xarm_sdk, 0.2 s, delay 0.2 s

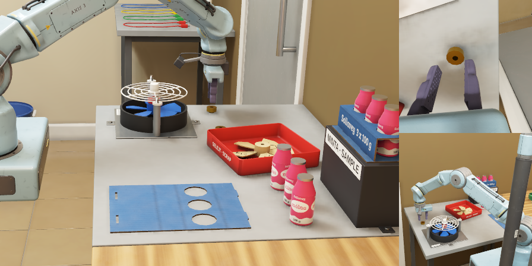R 614 357 47, -1 0 -100, 4 100 0, 35. Base. Camera 319 -1387 572, 14 93 -34, 99 -14 4
arm.set_servo_cartesian([613.9, 356.9, 47.2, 179.8, -0.4, 178.0])
arm.set_gripper_position(419)
base.move(0.0, 0.0, 0.0)

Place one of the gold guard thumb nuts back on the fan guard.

arm.set_servo_cartesian([611.8, 357.4, 33.4, 179.7, -0.4, 185.0])
base.move(0.0, -0.1, 0.0)
